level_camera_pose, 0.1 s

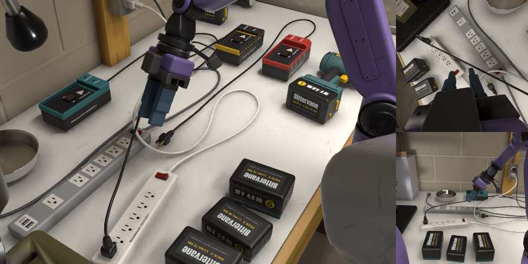R -87 506 685, -33 85 -41, -54 19 82, 33. Camera 649, 0 62 78, 100 0 0
R478626421467585459446519582033

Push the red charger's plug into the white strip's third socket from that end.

R482631431461577449432513572030
